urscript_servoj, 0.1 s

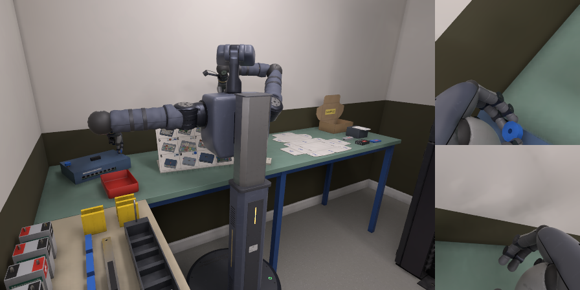R joints 129 36 -97 116 89 -102 104, 465 -144 329, 0 0 -100, 86 -50 0, 30, tips 15 24 124, 24 69 125, 6 69 125, -10 40 66, -21 39 60. L joints 100 90 -110 101 91 -44 -5, 489 479 83, 0 1 -100, -97 25 1, 17, tips 16 -31 124, 24 -63 125, 5 -63 125, -10 -41 59, -21 -40 53. Torso joints 694. Base. Camera -947 565 547, 86 -42 -31, -44 -90 1
servoj([2.2482, 0.6351, -1.6941, 2.0324, 1.5575, -1.7796, 1.8222]) # right
rq_move(176) # right
set_thumb([0.015, 0.024, 0.124]) # right
set_index([0.024, 0.069, 0.125]) # right
set_middle([0.006, 0.069, 0.125]) # right
set_ring([-0.010, 0.040, 0.066]) # right
set_little([-0.021, 0.039, 0.060]) # right
servoj([1.7470, 1.5755, -1.9162, 1.7588, 1.5883, -0.7665, -0.0931]) # left
rq_move(209) # left
set_thumb([0.016, -0.031, 0.124]) # left
set_index([0.024, -0.063, 0.125]) # left
set_middle([0.005, -0.063, 0.125]) # left
set_ring([-0.010, -0.041, 0.059]) # left
set_little([-0.021, -0.040, 0.053]) # left
set_torso([0.694])
set_base([0.000, 0.000, 0.0000])

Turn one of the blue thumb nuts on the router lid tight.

set_thumb([0.014, 0.025, 0.124]) # right
set_ring([-0.010, 0.040, 0.065]) # right
servoj([1.7201, 1.5237, -1.8970, 1.6084, 1.9576, -0.8532, -0.6663]) # left
rq_move(248) # left
set_thumb([0.017, -0.056, 0.114]) # left
set_index([0.022, -0.050, 0.121]) # left
set_middle([0.005, -0.049, 0.119]) # left
set_ring([-0.010, -0.041, 0.057]) # left
set_little([-0.021, -0.041, 0.051]) # left
set_base([0.000, 0.000, 0.0002])
